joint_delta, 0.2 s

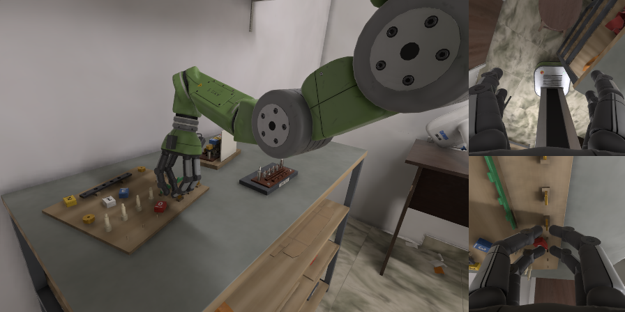R joints 43 -14 58 56 145 136 -74, 402 -404 44, 8 28 -96, -96 28 0, 8, tips 19 -13 146, 18 11 145, -18 11 145, -18 -11 145. L joints -18 -23 87 53 109 160 -143, 452 79 190, 0 0 -100, 0 -100 0, 126, tips 18 74 147, 18 -74 147, -18 -74 147, -18 74 147. Torso joints 805. Base. Camera 190 102 357, 13 -92 -37, -99 -16 6

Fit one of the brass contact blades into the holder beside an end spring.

R500503490499509485508499t500500501i500502501m500502501r500497501 B500500500
